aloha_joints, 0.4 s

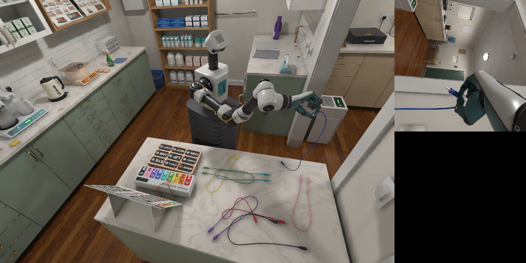R joints 80 7 74 53 -80 -81, 719 -148 1386, 89 16 -42, -2 95 31, 0, tips 17 38 106, 19 54 108, 6 44 67, -10 42 60, -22 41 54. Torso joints 366. Base. Camera 842 -900 1898, -57 46 -68, 69 71 -9
[1.390, 0.123, 1.288, 0.917, -1.397, -1.411, 0.00, 0.017, 0.038, 0.106, 0.019, 0.054, 0.108, 0.006, 0.044, 0.067, -0.010, 0.042, 0.060, -0.022, 0.041, 0.054, 0.366, 0.000, 0.000, 0.000]

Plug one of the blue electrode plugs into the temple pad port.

[1.563, 0.096, 1.205, 0.872, -1.339, -1.533, 0.00, 0.018, 0.042, 0.104, 0.020, 0.050, 0.106, 0.006, 0.044, 0.067, -0.010, 0.042, 0.059, -0.021, 0.041, 0.054, 0.366, 0.000, 0.000, 0.000]
